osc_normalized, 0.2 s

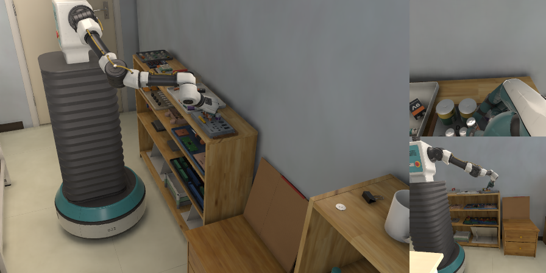R 477 -562 941, 21 60 -77, 95 -32 1, 2, tips 15 36 124, 16 60 125, 7 44 67, -10 41 60, -21 40 54. Base. Camera -224 -2002 1723, 37 78 -50, 91 -42 3

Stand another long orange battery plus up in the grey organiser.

[-0.006, -0.008, -0.007, 0.080, -0.025, 0.002, 0.99, 0.000, 0.000, 0.000, 0.000, 0.000, 0.000, 0.000, 0.000, 0.000, 0.000, 0.000, 0.000, 0.000, 0.000, 0.000, 0.000, 0.000, 0.000]
